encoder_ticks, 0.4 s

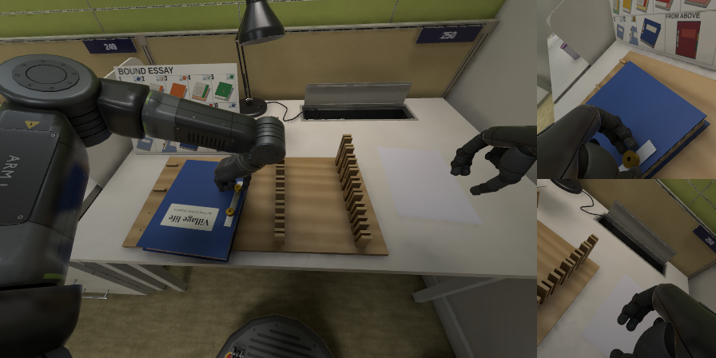R joints 87 69 -49 123 76 -88 40, 466 -281 214, 0 0 -100, 99 17 0, 30, tips 15 25 124, 24 69 125, 7 69 126, -10 40 66, -21 39 59. L joints 117 27 -117 106 87 -103 159, 477 196 65, 0 0 -100, -8 -100 0, 21, tips 15 -29 124, 24 -65 125, 7 -66 125, -10 -40 66, -21 -39 59. Torso joints 173. Base. Head 13 40. Camera 164 17 499, 62 17 -76, 22 -98 -4
3033,2829,1486,3445,2916,1043,2500,30,15,25,124,24,69,125,7,69,126,-10,40,66,-21,39,59,3378,2360,718,3251,3033,880,3863,21,15,-29,124,24,-65,125,7,-66,125,-10,-40,66,-21,-39,59,173,0,0,2048,2193,2500

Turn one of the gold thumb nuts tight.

3034,2829,1487,3445,2917,1043,2500,30,15,25,124,24,69,125,7,68,126,-10,40,66,-21,39,60,3383,2346,710,3221,3081,875,3908,8,16,-40,121,23,-60,124,6,-60,123,-10,-40,64,-21,-39,58,173,0,0,2048,2194,2501
